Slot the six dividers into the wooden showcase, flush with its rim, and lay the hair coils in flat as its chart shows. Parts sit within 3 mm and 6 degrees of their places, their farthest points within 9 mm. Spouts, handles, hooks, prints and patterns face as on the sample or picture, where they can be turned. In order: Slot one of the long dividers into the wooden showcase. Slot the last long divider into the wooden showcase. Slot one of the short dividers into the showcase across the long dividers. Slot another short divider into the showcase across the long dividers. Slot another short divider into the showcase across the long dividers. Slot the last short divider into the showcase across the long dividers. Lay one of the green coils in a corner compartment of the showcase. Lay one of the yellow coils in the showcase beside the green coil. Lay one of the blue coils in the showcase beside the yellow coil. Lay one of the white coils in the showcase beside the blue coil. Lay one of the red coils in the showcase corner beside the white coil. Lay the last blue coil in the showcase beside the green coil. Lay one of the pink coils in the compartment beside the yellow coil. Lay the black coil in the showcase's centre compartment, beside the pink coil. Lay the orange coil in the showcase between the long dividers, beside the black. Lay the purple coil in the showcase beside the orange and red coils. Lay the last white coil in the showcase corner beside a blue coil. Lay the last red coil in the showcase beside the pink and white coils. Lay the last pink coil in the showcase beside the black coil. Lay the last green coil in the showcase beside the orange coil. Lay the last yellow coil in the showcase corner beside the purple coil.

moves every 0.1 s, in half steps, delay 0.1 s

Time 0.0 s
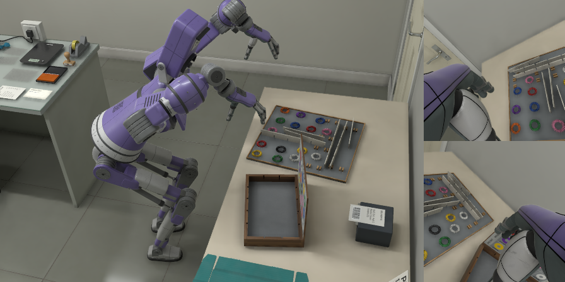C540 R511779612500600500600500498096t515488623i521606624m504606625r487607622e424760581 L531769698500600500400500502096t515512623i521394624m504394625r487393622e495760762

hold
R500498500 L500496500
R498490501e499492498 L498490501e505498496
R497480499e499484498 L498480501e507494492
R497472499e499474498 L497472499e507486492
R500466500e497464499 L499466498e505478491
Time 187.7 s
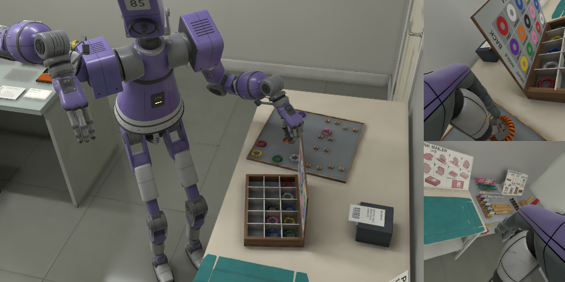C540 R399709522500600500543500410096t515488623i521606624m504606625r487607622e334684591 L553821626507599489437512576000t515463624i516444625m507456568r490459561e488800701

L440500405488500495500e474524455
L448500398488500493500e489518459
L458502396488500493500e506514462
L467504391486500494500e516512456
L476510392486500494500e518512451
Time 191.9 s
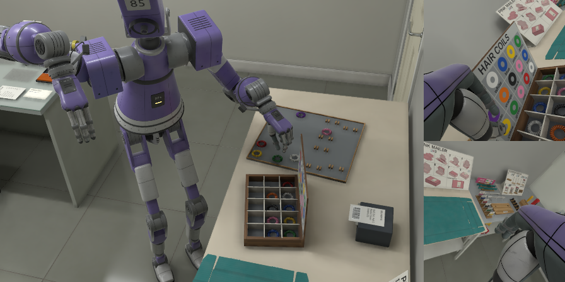C540 R399709522500600500543500410096t515488623i521606624m504606625r487607622e334684591 L542804600511598481437521575005t515467625i515439625m506456574r490460566e506799690

L535500603509500505500
L535500603509500505500
L538502604510500506500
L538502606512500505500
L536500605510500506500
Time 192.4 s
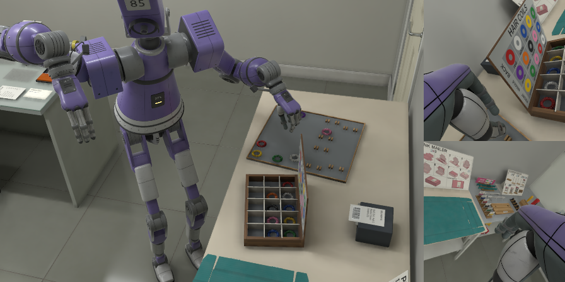C540 R399709522500600500543500410096t515488623i521606624m504606625r487607622e334684591 L552804628506599490437512577005t515467625i515439625m506456574r490460566e501790710

L536500605509500505500
L537500607509500505500
L538500604509500505500
L538500604509500505500
L537500607
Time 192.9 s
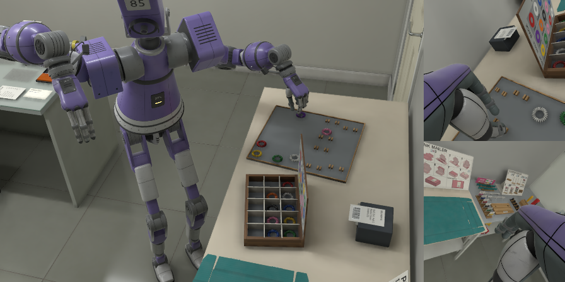C540 R399709522500600500543500410096t515488623i521606624m504606625r487607622e334684591 L562804656501600497437503578005t515467625i515439625m506456574r490460566e495782722

L535502608
L534504606
L535508603
L533528600
L529552586
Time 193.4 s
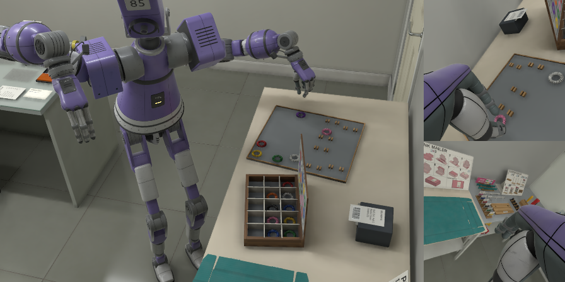C540 R399709522500600500543500410096t515488623i521606624m504606625r487607622e334684591 L572804684500600500437500578005t515467625i515439625m506456574r490460566e492776727

L522578567
L516594546
L509604527
L504606513
L504590507
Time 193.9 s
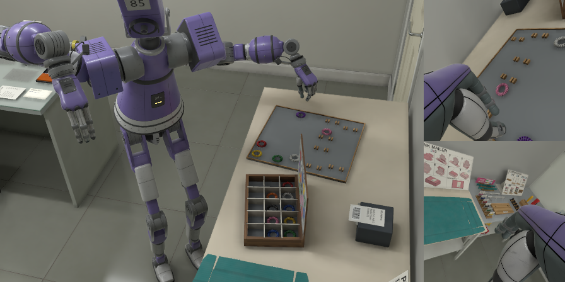C540 R399709522500600500543500410096t515488623i521606624m504606625r487607622e334684591 L578825700500600499437500578005t515467625i515439625m506456574r490460566e492780724

L503572505
L501538502
L500512500
hold
hold
